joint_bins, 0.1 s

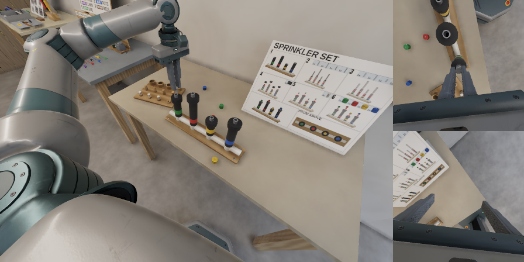R joints 142 40 -128 82 -53 95 -93, 603 -347 418, 0 0 -100, -83 -55 0, 128. L joints 96 60 -81 106 97 -103 -61, 563 376 217, 0 0 -100, -95 31 0, 16. Torso joints 651. Base. Camera 123 37 572, 56 31 -77, 48 -88 0

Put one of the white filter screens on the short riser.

128 128 128 128 128 128 128 255 127 128 128 127 127 129 127 25 128 128 128 128
